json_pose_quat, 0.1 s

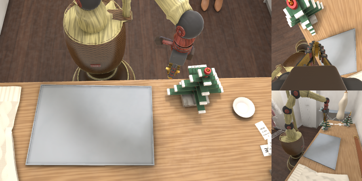R 487 369 264, 1 -1 -100, 94 -33 1, 9. Base. Camera 955 174 1080, -43 5 -90, 3 100 4
{"arm": {"position": [0.487, 0.369, 0.264], "rotation": [0.005, 0.816, 0.578, 0.001], "gripper": 0.009}, "base": [0.000, 0.000, 0.000]}

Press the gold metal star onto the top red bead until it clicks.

{"arm": {"position": [0.482, 0.405, 0.277], "rotation": [0.005, 0.765, 0.644, 0.000], "gripper": 0.000}}
